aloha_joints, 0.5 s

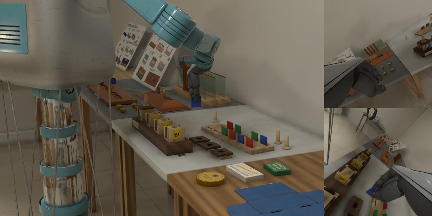R joints -23 60 0 113 77 -46 -42, 316 -341 158, 1 0 -100, 64 76 1, 1, tips 15 39 124, 22 53 126, 4 55 125. L joints -18 72 -11 130 43 -38 32, 338 285 217, 0 -15 -99, -94 34 -5, 12, tips 15 -33 124, 21 -60 126, 4 -61 125. Torso joints 438. Base. Camera -1142 -1380 553, 75 61 -23, 63 -78 -3
[-0.309, 1.262, -0.195, 2.263, 0.754, -0.666, 0.554, 0.13, 0.015, -0.033, 0.124, 0.021, -0.060, 0.126, 0.004, -0.061, 0.125, -0.394, 1.048, -0.004, 1.972, 1.345, -0.802, -0.724, 0.01, 0.015, 0.039, 0.124, 0.022, 0.053, 0.126, 0.004, 0.055, 0.125, 0.438, 0.000, 0.000, 0.000]

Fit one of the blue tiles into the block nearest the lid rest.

[-0.310, 1.262, -0.194, 2.264, 0.754, -0.666, 0.555, 0.12, 0.015, -0.033, 0.124, 0.021, -0.061, 0.126, 0.004, -0.061, 0.125, -0.166, 1.122, -0.252, 1.882, 1.685, -1.330, -1.717, 0.00, 0.016, 0.049, 0.121, 0.021, 0.045, 0.123, 0.004, 0.052, 0.124, 0.438, 0.000, 0.000, -0.001]
